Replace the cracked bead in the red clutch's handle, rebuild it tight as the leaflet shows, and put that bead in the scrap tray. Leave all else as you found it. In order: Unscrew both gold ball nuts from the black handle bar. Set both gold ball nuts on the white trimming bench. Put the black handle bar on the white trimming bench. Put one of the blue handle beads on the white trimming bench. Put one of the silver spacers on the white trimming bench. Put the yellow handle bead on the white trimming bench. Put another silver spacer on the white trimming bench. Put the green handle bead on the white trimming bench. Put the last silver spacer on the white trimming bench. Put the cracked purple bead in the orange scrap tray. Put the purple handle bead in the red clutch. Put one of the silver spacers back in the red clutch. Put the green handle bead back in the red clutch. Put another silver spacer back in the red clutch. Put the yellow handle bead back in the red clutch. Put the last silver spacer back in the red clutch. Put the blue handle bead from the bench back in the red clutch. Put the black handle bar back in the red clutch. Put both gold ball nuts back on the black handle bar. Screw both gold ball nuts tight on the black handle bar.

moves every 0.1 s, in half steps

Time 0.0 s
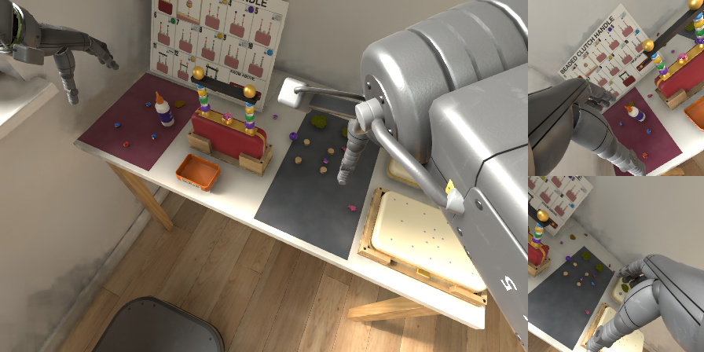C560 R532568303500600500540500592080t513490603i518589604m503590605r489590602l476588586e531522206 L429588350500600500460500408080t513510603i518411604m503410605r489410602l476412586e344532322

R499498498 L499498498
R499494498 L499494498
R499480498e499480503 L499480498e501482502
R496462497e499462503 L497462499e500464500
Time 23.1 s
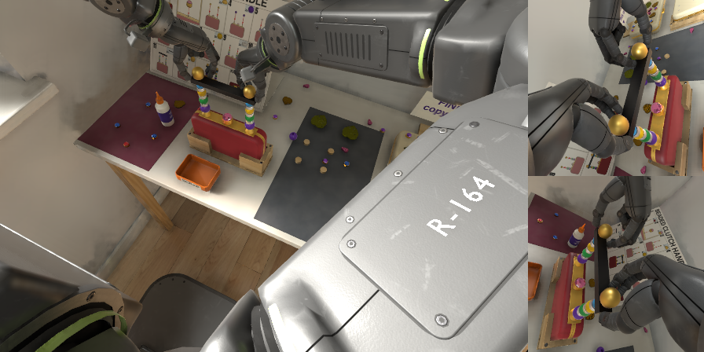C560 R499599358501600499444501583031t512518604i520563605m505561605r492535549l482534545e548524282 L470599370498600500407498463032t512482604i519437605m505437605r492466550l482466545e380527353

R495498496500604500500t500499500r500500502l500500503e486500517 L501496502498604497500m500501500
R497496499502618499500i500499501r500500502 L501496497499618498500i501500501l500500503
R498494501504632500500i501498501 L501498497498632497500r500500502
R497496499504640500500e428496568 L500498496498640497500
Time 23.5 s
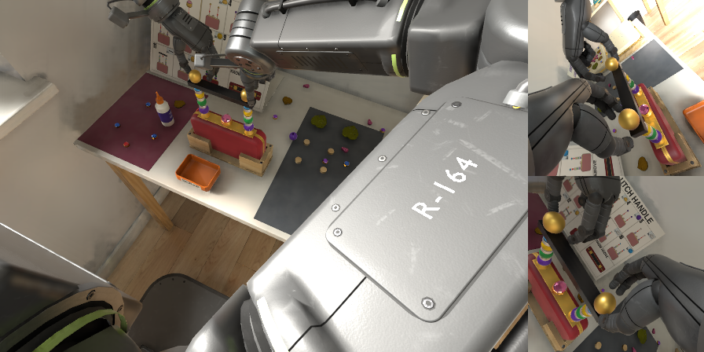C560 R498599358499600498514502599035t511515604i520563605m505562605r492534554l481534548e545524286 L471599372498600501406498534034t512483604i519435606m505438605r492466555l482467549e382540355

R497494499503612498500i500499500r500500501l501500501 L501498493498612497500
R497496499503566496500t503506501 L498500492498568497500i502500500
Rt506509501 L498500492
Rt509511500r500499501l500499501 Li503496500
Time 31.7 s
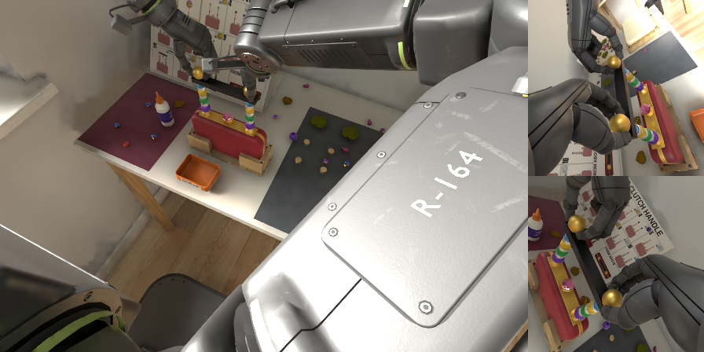C560 R498599358501600498480502598017t513526604i520557605m505555605r492534551l483533546e545521284 L471599371498600501400498500017t513476604i520446604m506447604r492466552l483467546e380533354

R501498502504398503500 L499498494498398497500e509452491
R503498501504396503500i499490497r500500498l500501498 L502498495499394498500t502483495m499505498r500500498l500499498e510498501
R502498499501386502500 L503498496499384498500
R502498499499374503500 L503496498502372499500
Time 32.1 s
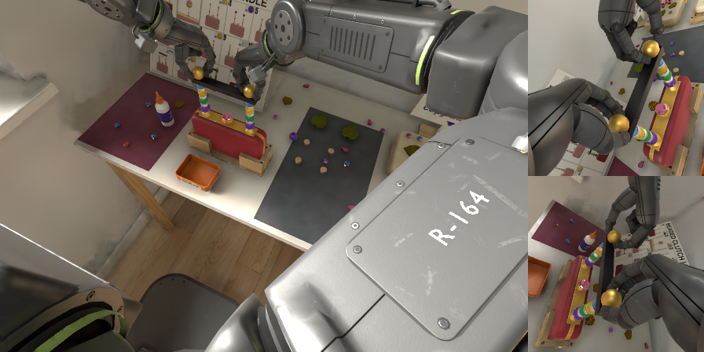C560 R498599359502600499426502567017t515526604i520556605m505554604r492534549l482533544e551534282 L470599371499600499419498441017t511475604i519445605m505445604r492467549l482466544e381528353

R501498497499362503500t499515495r500501499l500501499 L504496500502364499500m500507497r500499499l500499499e585496510
R500498496500382504500 L503496498504384500500
R497498495500426504500 L502498499504426500500
R497498495499468503500r499501499l500501500 L501498497
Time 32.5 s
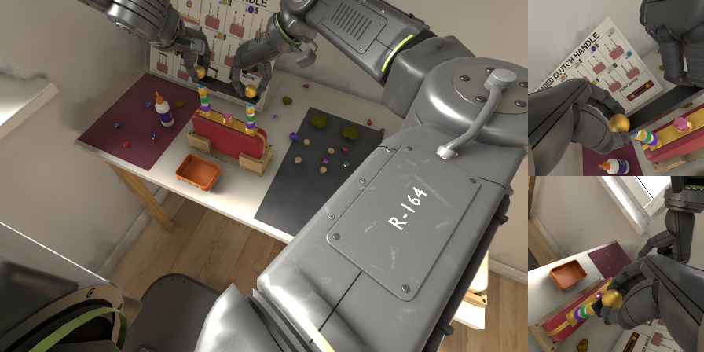C560 R498599359500600500400500506017t513526604i520556605m505554605r492535548l482534543e545546290 L471599371501600499473500404017t512475604i519445605m505446604r492466548l482465543e393527354

Lm500506498r500499499
hold
hold
Rt501512497i499494498m500495498r500501499 Lt503488497i500505499m500505499
R500498496499510498500t500504499i500498499m500498499r500501500 L501498497498508501500t501496499i500502500m500502500
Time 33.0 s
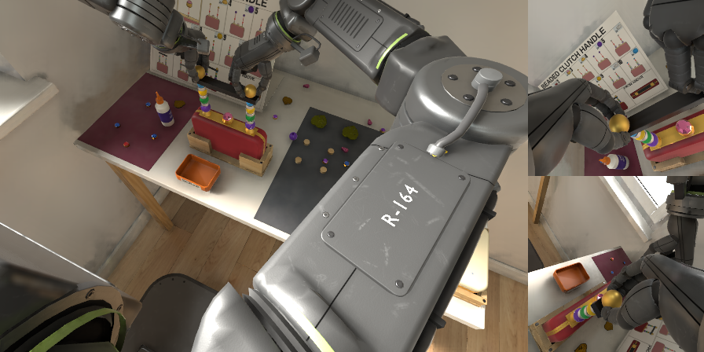C560 R498599359499600500400499502017t513525604i520556605m505554605r491536547l482535543e544546291 L471599371501600500477500403017t511476604i520445605m505446604r492465548l482465543e394527354

R500498496501550497500t500499500i500501500m500501500r500499500e527482474 L501498497498550501500t500501500i500499500m500499500e467500498
R500498496501596497500t500499500r500499500 L501500497499594503500t500501500i500498500
R500498496502622499500t500499500i500502500m500502500e544436444 L499500498500622500500t500501500i500498500m500498500e423502493
R500496496503628501500t501498500i500502500m500502500 L496498497500628500500t500502500i500497500m500498500
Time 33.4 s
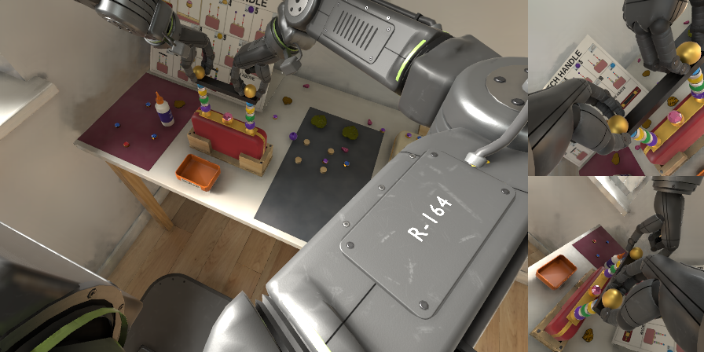C560 R498599359502600499410502544021t512523604i520558605m505557605r491535547l482535543e550540285 L471599371499600499439498421021t512477604i520443605m505443605r492465548l482465543e386527353

R498496497504618503500t500495500i500505500m500504500r500500501l500499501 L496496500499620498500t500506500i500495500m500495500r500500501l500500501
R498496497503608505500t500494500i500505500m500505500r500498502l500500502 L499496503501608497500i500497500r500502503l501502502
R495498496502598503500i500503500r500499505l500499503e475434505 L500496504500598496500t501504500i500498500r500501505l500502504
R497498495501602502500i500500501m500502500e483480511 L501496502500602496500l500501503
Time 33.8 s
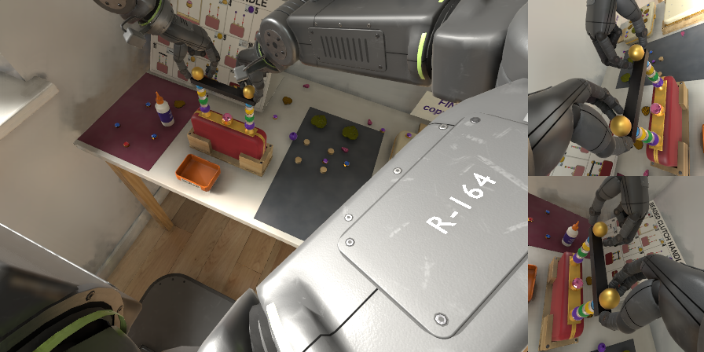C560 R498599358501600499451501587031t512519604i520563605m505561605r491534549l482535544e548524282 L471599371498600500405498470031t511482604i520439605m505439605r492466550l482466544e380529353

R496498497503614501500i500499500r500500503l501498504 L500498500499614498500r500500502l500500502
R498496501504628500500r500500502 L502498499499628498500r500500502l500500501
R499496503504638500500r500500502e435496564 L501500497496638497500l500500501
R498496501503626498500r500500502l500500502 L501498497496626497500r500500502l500500501
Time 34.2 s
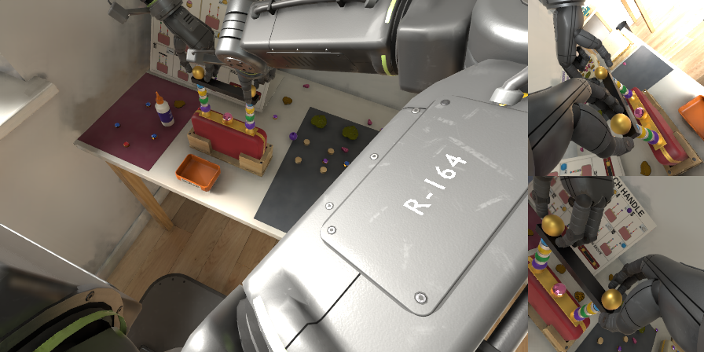C560 R498599358499600499527501596032t512517604i520562605m505562605r492534554l482533549e543524288 L471599372498600501411498546032t512483604i520439605m505439605r492466553l482467547e385542356

R499496498503584496500e441488546 L500498496496584497500r500500502l500500501
R497496495501542497500r500500501 L500496496499542498500l500500501
Ll500500502
hold
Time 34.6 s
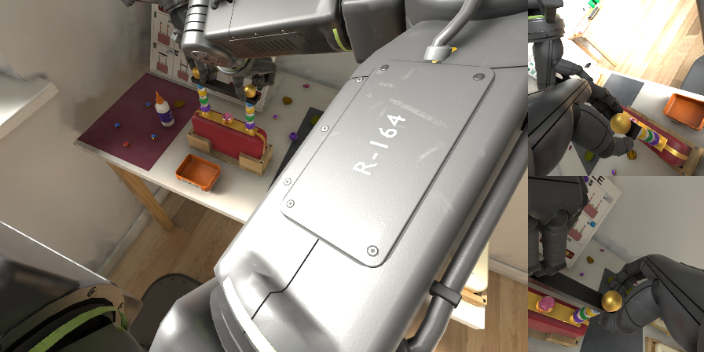C560 R498599358500600500560500580032t512517604i520562605m505562605r492534555l482533550e536523293 L471599372500600500434500575032t512483604i520439605m505439605r492466555l482467548e393546356

L500500496
Rt500501500i500499500m501499500 Lt500498500m500501500
R502500499500498500500t500504500i500496500m501496500 L501500497500498500500t500495500i500504500m500504500
L500500496
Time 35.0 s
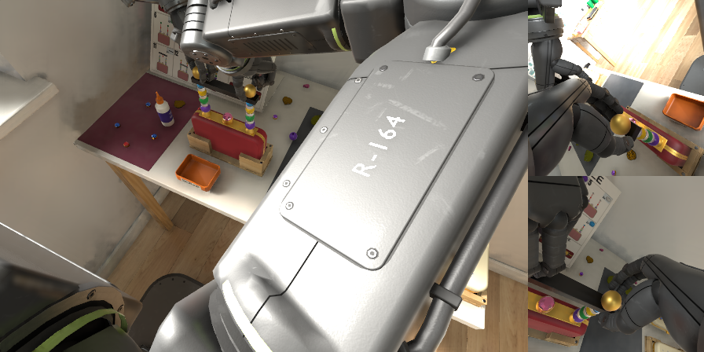C560 R498598358500600500560500580031t512518604i520561605m505562605r492534555l482533550e536523293 L471599371500600500434500576031t512482604i520439605m505439605r492466555l482467550e393546356

R503500496500496500500t500504500i500496500m500496500 L500500496500496500500t500496500i500504500m500504500
Rt500503500i500496500m500496500 Lt500496500i500504500m500504500
Rt500503500i500496500m500496500 Lt500496500i500504500m500504500
R499498498500498500500t500503500i500497500m500497500 L499498498500498500500t500499500i500499500m500499500
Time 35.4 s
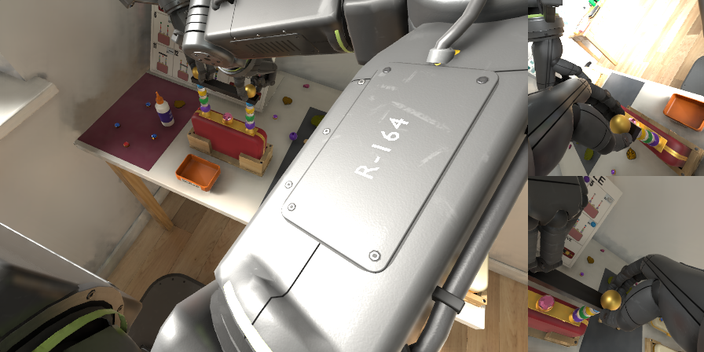C560 R498599358500600500559500581021t513522604i520556605m506556605r492534555l482533550e536523293 L471599371500600500433500574020t512478605i520444605m505445605r492466555l482467550e392546356

R499498498500496500500t500504499 L501498497500496500500t501493498i500501499m500501499r500500499l501500499
R501498497500494500500t501511497i499496498m499496498r500500498l500500498 L501498497500492500500t502486496i499505499m500504498r500500497l501500498
R501498497500458500500t502517495i499493498m499493497l501500498e503502496 L500498496501458502500t502483494i499507498m500507497e471488498
R501498497500414500500r500500497 L500498496501414502500t502485495l501500498
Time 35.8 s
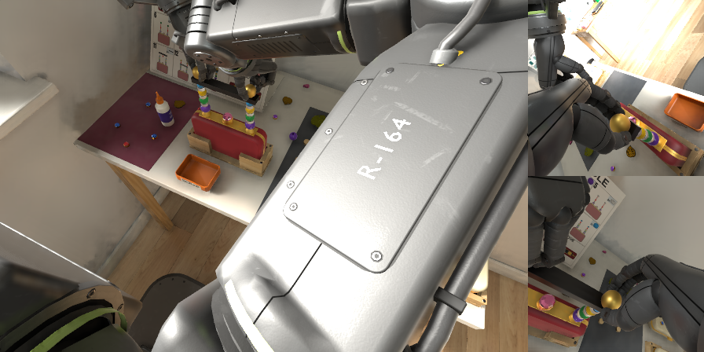C560 R498599358500600500553500585018t513524604i520555605m505554604r492534554l482533549e537522292 L471599371500600500428500569017t512475604i520445605m505446604r492466553l482467548e390546356

R503498496500380500500t501516495i499492498m500493498l501500498 L500498496500380500500t502484495i499508498m499507498r500500498l500500498e425454489
R502498495501368502500r500500498 L501498493501368497500r500500498
R502498495501372502500r500500498l500500498 L502496495501374497500t503484495r500500498l500500498
R502498499501384502500i498491497m500493497r500500498l500500498e535526472 L502496495500386496500m500505498r500500498
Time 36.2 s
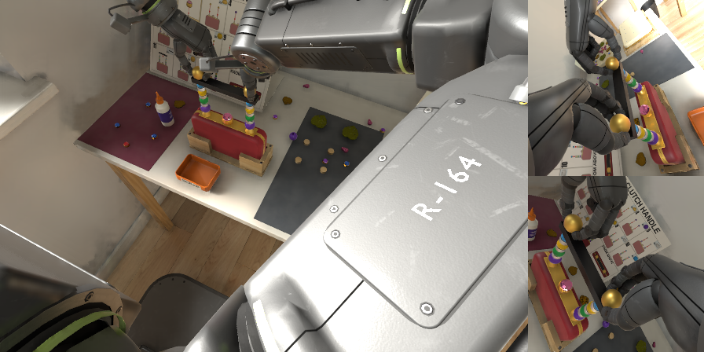C560 R498599358501600498492502600017t513525604i520555605m505554605r492533552l483533547e546522283 L471599371498600501401498512016t511476604i520446605m505447604r492466551l482467546e379535354

R503498501504394503500 L502498495498396497500e501458493
R503498501502392503500r500500498l500501498 L502498495499392498500r500500498l500499498e510496501
R503498501502384503500 L503498496500384500500
R502498499499374503500 L503498498502372499500
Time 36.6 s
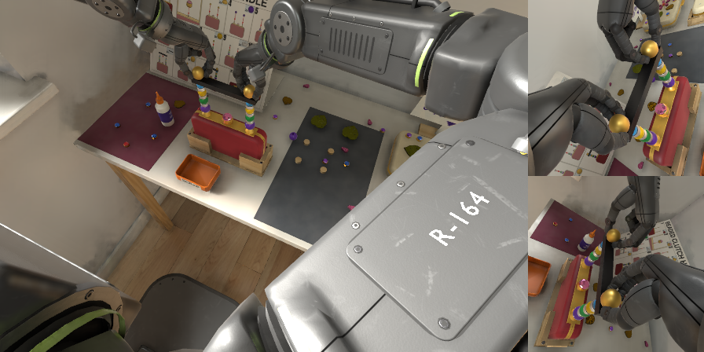C560 R498599359502600499427502568016t514525604i520556605m505553604r492533549l482534544e551534282 L470599371499600498418498443016t510475604i520446605m505447604r492466549l482466544e380530353

R503498496499364503500m500495498r500501499l500501499 L505498497503364498500t506484495m500506498r499499499l500499499e585490510
R500498496500380504500 L503498498504380500500e596476504
R499498494500422504500t499514496i499489497r500501499l500501499 L503498496504422500500
R499498494499464503500 L501498497
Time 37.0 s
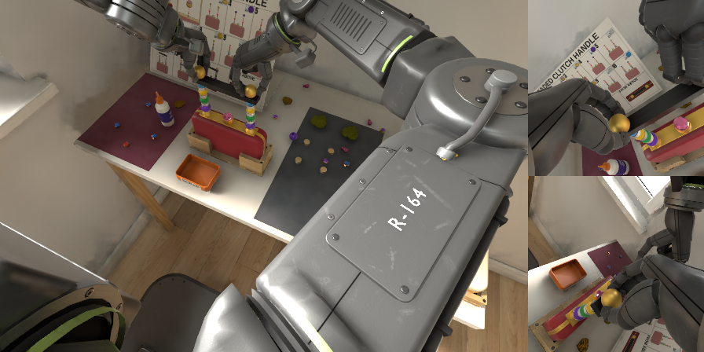C560 R498599359501600500401501510016t513526604i519556605m505554604r492534548l482535543e545546290 L471599371501600499469499405016t511475604i520446605m505447604r491466548l482465543e392528354

L500498496501488502500r500499499
Rt500513496i499492498r500501499
Rt501515495i499491498m500494498
Rt501512496i499493498m500495498 L502500499t504487496i499506498m500504498r500499500
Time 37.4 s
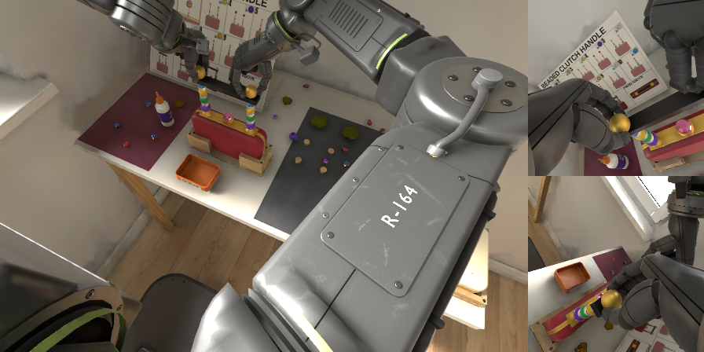C560 R498599359500600500400500501017t511525604i520555605m505554604r492535547l482535543e544546291 L471599371501600500478500403016t512475604i520445605m505447604r491465547l482465543e394528354

R501498497500502500500t501504499i500497499m500498499 Lt501495499i500502500m500502500
R501498497500508500500t500499500i500500499m500501500r500499501 L501500497500506500500t500501500i500499500m500499500r500501500
R501500497500546500500t500499500i500501500m500501500e525486475 L501500497498546501500t500501500r500501500e470500499
R501500497500592500500t500498500i500502500m500502500 L501500497498592501500t500501500i500498500m500498500
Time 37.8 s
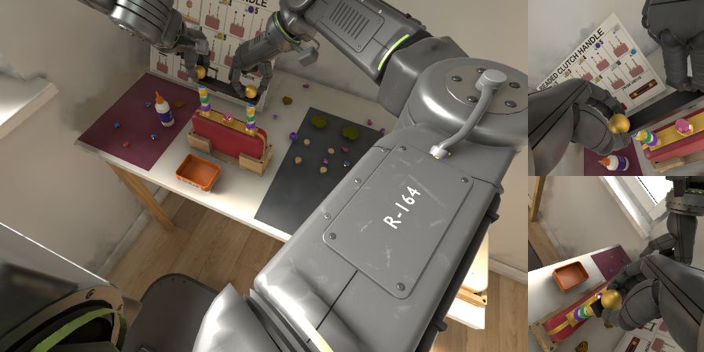C560 R498599359500600500400500509020t511523604i520556605m504555605r492534548l482535543e545546290 L471599371500600499471499404019t511477604i520444605m505445604r492465547l482465543e393528354

R500498496500620500500t501498500i500502500m500502500 L499498498500620500500t500502500i500498500m500498500e423502493
R497496495503628501500t501495500i499505500m500505500l500500501e526410456 L495498496500628500500t500505500i500495500m500495500r500500501l500500501
R497496495504620503500t501495500i499505500m500505500r500499502l500499503e495382478 L496498497501620497500t501505500m500495500r500500503l500500502
R497496495504608503500i499505500m501504500r500499505l500499502 L499496503500608496500t501504500r500501503l500501502
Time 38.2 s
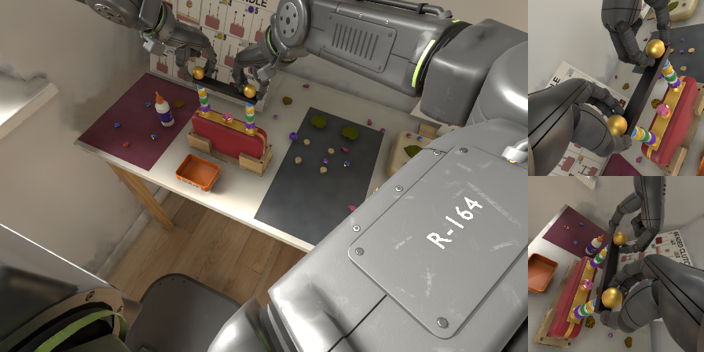C560 R499599359502600499431502572029t512519604i520561605m504560605r492534548l482535544e551532282 L470599370498600499415497447028t511481604i520439605m505440605r492465549l482465544e381527353

R497498495502596503500i500501500r500500504l501498504e468418504 L502496503500598496500i500499500r500501505l501502504e479544507
R497498495501596502500i500499500r500500503l500500503e488482507 L499496503500598496500l500501503
R498498497501610502500r500500502 L500498500501610497500r500500503l500500503
R500496500503626501500l500500501 L501498497499624498500r500500502l500500502
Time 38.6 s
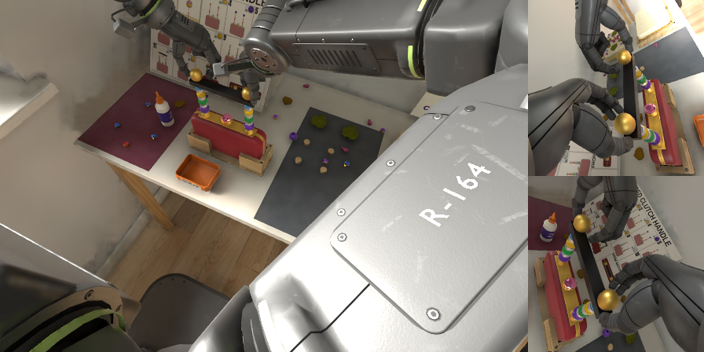C560 R498599358500600498483502599032t512518604i520562605m505562605r492533553l482534548e547523283 L470599371498600500400498504032t512483604i520437605m505438605r492466553l482467548e379536354

R498494501504638500500r500500502l501499502e445504558 L503498496499636498500r500500502
R496494500503632498500t501500500e425492567 L500498496498632497500
R496496500503594496500t503503500l500500501 L499498494498594497500l500500501
R496496500t505506500 L498498492499550498500i502498501
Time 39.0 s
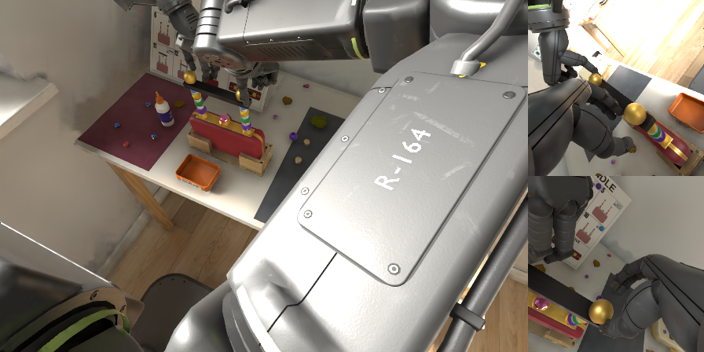C560 R499599358499600500554501584039t507511604i520562605m505562605r492533555l482533550e538523292 L471599372500600500429500570030t512483604i518441604m505438605r492466555l482467549e391546356

Rt508508501 L496500493
Rt508506501
Lm500499501
Rt508502500
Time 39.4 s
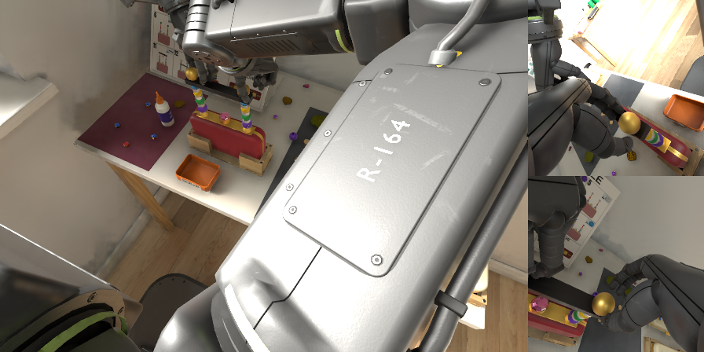C560 R499598358500600500560500580030t510519604i520562605m505562605r492533555l482533550e536523293 L471598371500600500434500575032t512483604i520438606m505439605r492466555l482467550e392546356

Rt508501500 Lm501499501
Rt509500500
Rt508499500
Rt508499500 Lm500498501
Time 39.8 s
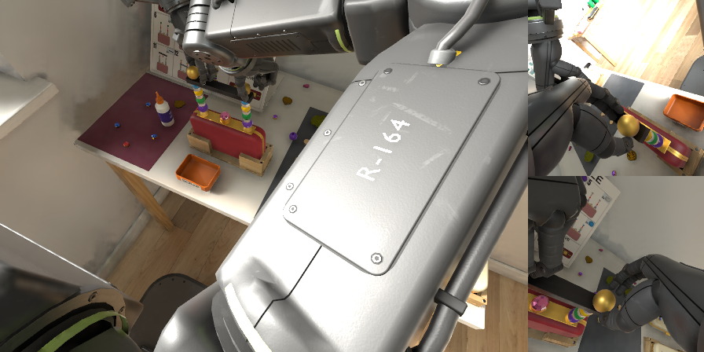C560 R499598358500600500560500580031t514519604i520562605m505562605r492533555l482533550e536523293 L471598371500600500434500575031t512483604i520438606m506439605r492466555l482467550e393546356

Rt504500500 Li500502500m500500501
R496500497t498500500i500496500m500496500 Li500506499m500505500
R496500497t495499500 L498498501500498500500i500507500
R496500497501498502500t495499500i500496500m500496500 Li500506500m500506500
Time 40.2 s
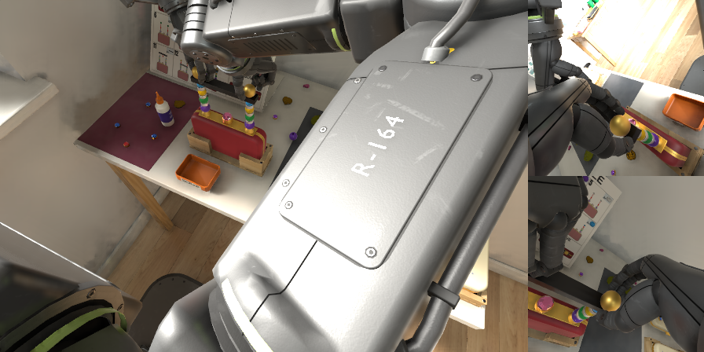C560 R498599358500600500560500580028t515518604i520559605m505559605r492533555l482533550e536523293 L471599371500600500434500575028t512483604i520443605m506442606r492466555l482467550e392546356

Ri500496500m500496500 Lt501497500i499501500m500502499
R499500498500496500500i500496500m500496500 L499500498500498500500t501490499i499503499m500504499r500500499l501500499
Rt500501500i500501500m499500500 L501500497500496500500t502484497i499506498m499506497r500500497l501500498
R501500497500496500500t500508499i500498500m500498500 Lt501483495i499508497m499507497
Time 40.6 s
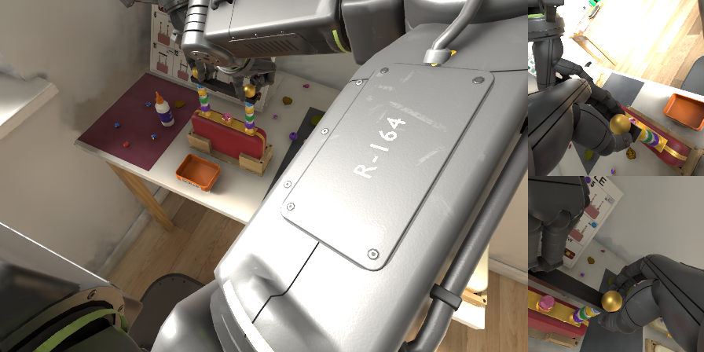C560 R498599359500600500558500581025t513518604i520556605m505556605r492533555l482533550e536523293 L471599372500600500433500574018t513477604i520445605m505446605r492466554l482467549e392546356

R500500496500496500500t501514497i499495499m500495498r500500498l500500498 L501498497500494500500t501486496l500500498
R500498496500464500500t501518495i499491498m500492497l501500498 L501498497501464502500t501485496i499509498m500507498r500500498l500500498e472490499
R501498497500418500500m500493497r500500497 L500498496501418502500t501486496r500500498
R503498496498382501500t501514496i499491497m500492497l501500498e561502445 L500498496501382502500r500500498l500500498e422456486
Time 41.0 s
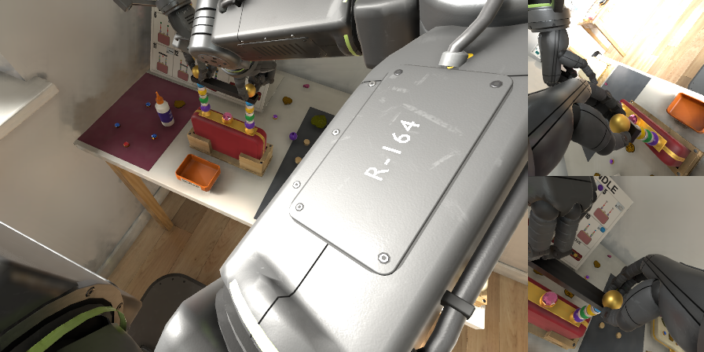C560 R498599359500600499542501591017t513524603i520555605m505554604r492533553l483533548e539523291 L471599372499600500420499559016t512476604i521447605m505448604r492467551l482467546e388545356

R502498495500368500500t501514496r500500498 L499498494501368497500t502485495r500500498
R502498495501372502500r500500498l500500498 L500498496500372496500e461414483
R502498499502382503500r500500498l500500498e530518472 L500498496500384496500r500499498l500499498
R503498501502392503500 L500498496499394498500e508432489
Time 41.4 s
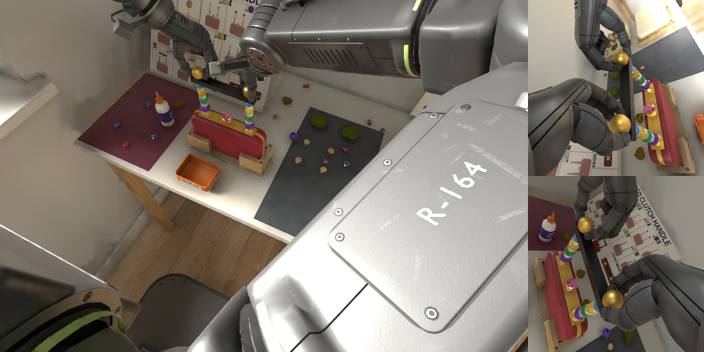C560 R497599358501600498468502595017t513525604i520555605m506554604r492533550l482533545e547523283 L470599371499600500401499488016t512476604i521447605m505448604r492466549l482466545e379532353

R503498501504394503500i499490497r500500498l500500498 L500498496499394498500
R503498501503390501500 L503498496499388498500t503486496m500505498r500499499l500499499
R502498499501380502500 L503498498502380499500
R501498497499368503500m499493498r499501499l500501499 L503498498502370499500t505487496e578498509
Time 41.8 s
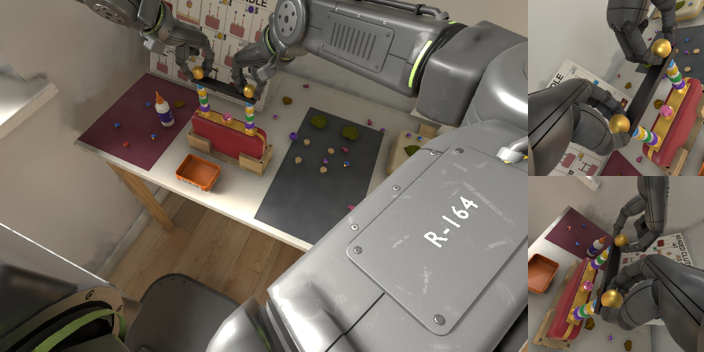C560 R498599359502600499423502564017t514525604i520555605m506553604r492533549l482533544e551538283 L470599371499600498422498437016t511476603i521447605m505447604r492465548l482465543e383527353

R500498496498374505500 L503498498503374501500r499499499
R500498496498412505500 L503496498504412500500
L501498497i498508497
Rt499514496r500501499l500501500 L500498496
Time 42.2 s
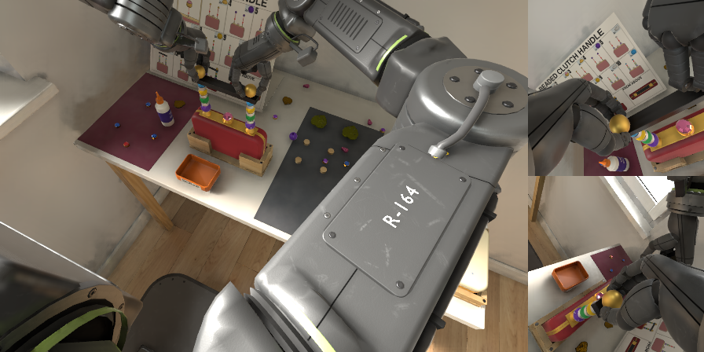C560 R498599359500600500400500503017t514524604i520555605m505553605r491534548l482534543e544547291 L471599371501600500476500403016t512476604i521447605m505448604r491464547l482465543e394527354

hold
hold
Lt504485495i498509497
Rt500510497i499494498m500496498r500501500 Lt502490498i499506499m500504499
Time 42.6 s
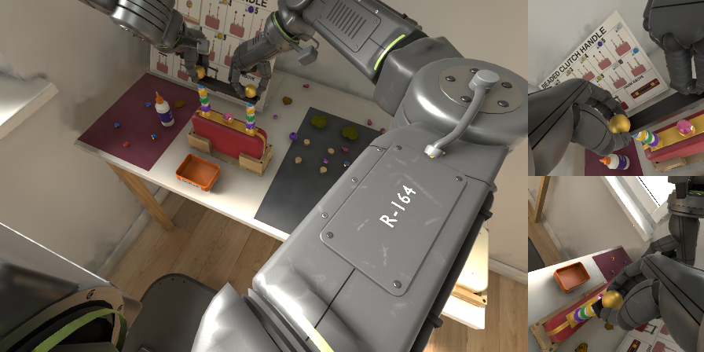C560 R498599359500600500400500502017t513524604i520554605m505553605r492535547l482535543e544547291 L471599371500600500477500403016t512476604i520447605m505448604r491464547l482465543e394527354

Rt500502500i500499500m500499500r500501500 Lt501498500i500501500m500501500
R501498497500516500500t500499500i500501500m500501500r500499500 L501500497500516500500t500501500i500499500m500499500
R501500497502560499500t500499500i500501500m500501500r500499500e532478466 L501500497498560501500t500501500i500499500m500499500e458502498
R501500497502602499500t500498500i500502500m500502500 L501500497498602501500t500502500i500498500m500498500
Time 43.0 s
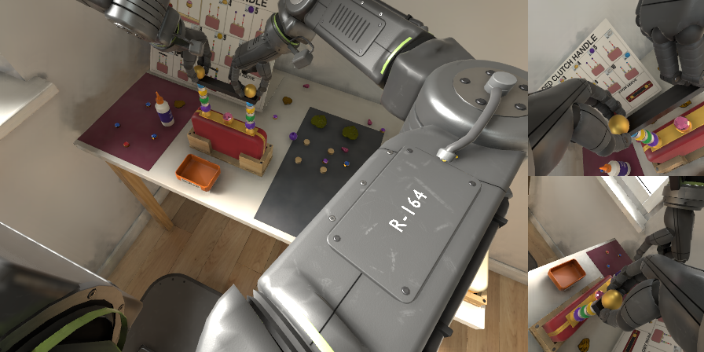C560 R498599359501600500402501521021t513522604i520556605m505555605r492534547l482535543e546546289 L471599371499600499459499409020t512478604i521445605m505445605r491464547l482465543e392527354

R500498496503624501500t500498500i500503500m500502500e542432444 L498498497500624500500t500502500i500497500m500498500e423502493
R497496495502626503500t500495500i500506500m500506500r500500501l500500501e516400463 L496498497499626498500t500505500i500494500m500494500r500500501l500500501
R497496495502616503500i500506500m500507500r500501504l500498504 L497496499501616497500m500493500r501503503l500500503
R497498495502604503500i500505500m500505500r500499504l500499503e466386501 L499496503500604496500i499496500m500494500r500501505l500501503e473524501
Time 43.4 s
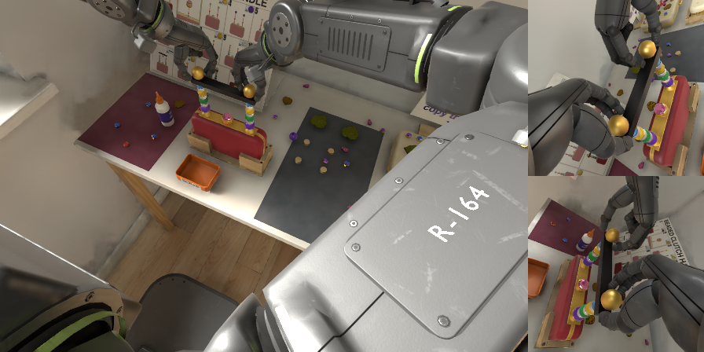C560 R498599359501600499441501581031t513518604i520562605m505562605r492535550l482534545e550530282 L471599371498600499409498458031t512483604i520439605m505439605r492466549l481465545e381527353

R497498495501594502500i500501500m500501500l501498504e473438506 L500496504500596496500m500498500r500501503l501502505
R497498495501600502500r500500502l501499503e488496511 L499498503498600497500r500500502l500501503
R499498498503614501500r500500502 L500498500499614498500r500500502
R501496502504630500500 L501498497499628498500l500500501
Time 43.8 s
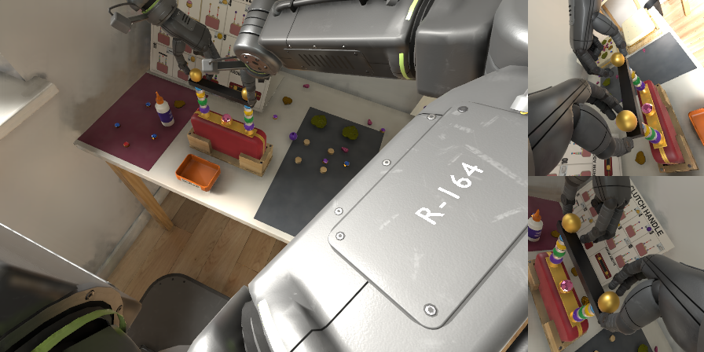C560 R498599358500600498498502600033t513516604i520562605m505562605r492534553l482533549e547524284 L470599372498600500402498519033t512484604i519437605m505438605r492466553l481466548e380537354

R499496503503640498500r500500502l500500501e435498564 L501498497498640497500r500500502
R496494500503624498500l500500501 L499498494498624497500i501501500r500500502
R496494500503580498500r500500502e443490545 L499498494498580497500l501500501
Rt505509500 L498500492499538498500r500500502
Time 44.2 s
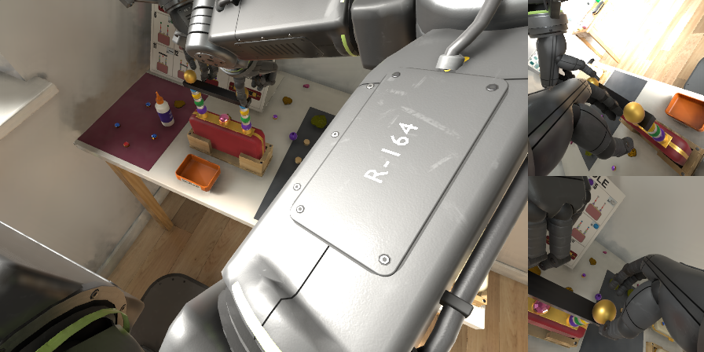C560 R498599358499600501558500582037t509512604i520562605m505562605r492534555l482533550e538523292 L471598372500600500432500574032t512484604i519440605m505438605r492466555l482467549e392546356

R497500499499512498500t508511500 Li503497500r500500501
Rt502503500 Li501499500l500501501
Rt500499500
hold
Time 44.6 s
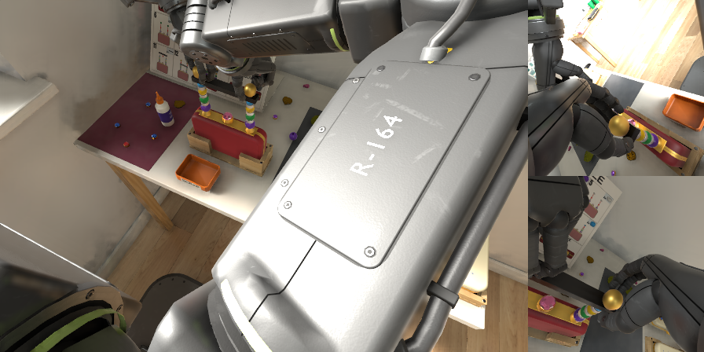C560 R498599359500600500560500580032t513518604i520562605m505562605r492534555l482533550e536523294 L471599371500600500434500575033t512484604i520438605m505438605r492466555l482467550e393547356

hold
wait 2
R501496497t499504500i500497500m500496500 Lt501497500i500505500m500504500
R503496496500498500500i500496500 L501496497501498502500t501496500
Rt500504500i500496500m500495500 Li500505500m500505500
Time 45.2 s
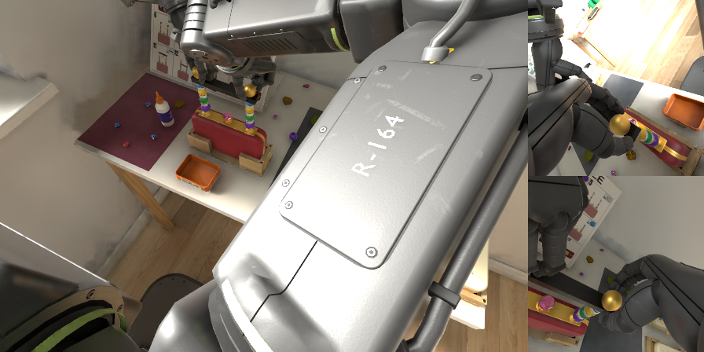C560 R498599358500600500560500580027t512519604i520560605m505559605r492534555l482533550e536523293 L471599371500600500434500575028t513482604i520441605m505441605r492466555l482467550e393546356

R503498496500496500500t500504500i500496500m500495500 L501498497500496500500t500497500i500505500m500505500
Ri500496500 L501498497500496500500t500497500
R501498497500496500500t500503500i500496500
Ri499500500 L499498498500498500500t500499500
